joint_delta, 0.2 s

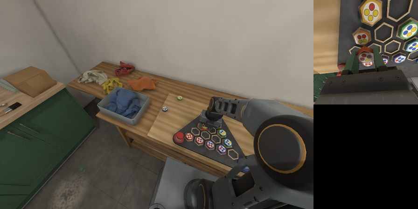R joints -7 6 128 -1 47 9, 394 39 91, 0 -1 -100, -3 -100 1, 38. Torso joints 511. Base. Camera 12 195 635, 60 23 -76, 36 -93 0

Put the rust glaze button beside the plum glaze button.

R444504531503470558493 B500500500
